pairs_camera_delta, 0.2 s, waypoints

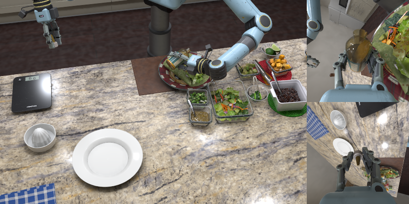R -386 -223 1538, 16 89 42, 16 -44 88, 26. L 93 -192 1753, -73 -27 63, 42 55 72, 49. Camera 2192, 0 -68 -74

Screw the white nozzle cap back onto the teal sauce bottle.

R: position x=+0 y=+0 z=+0 grip=-26 | L: position x=+1 y=-2 z=-1 rotation rx=+1.8 ry=+2.2 rz=-1.4 grip=-5
